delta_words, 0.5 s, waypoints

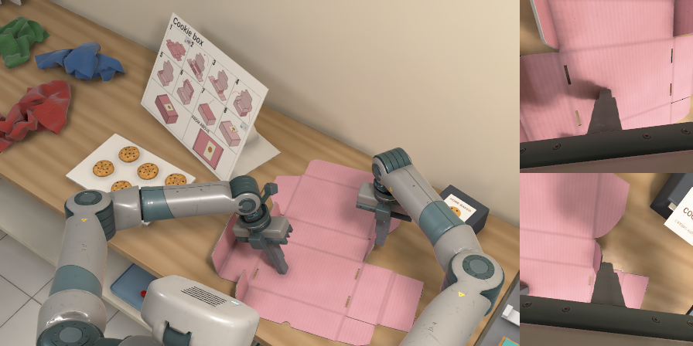R 262 1502 1122, 0 100 0, 94 -1 -35, 0. L 23 1566 1085, 33 94 -11, 88 -34 -33, 0. Base. Camera 1581, -1 75 67, 100 2 0

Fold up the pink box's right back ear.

R left 64 down 35 away 26 tipaway 2 tipleft 4 L left 2 down 14 tipaway 0 B500500500
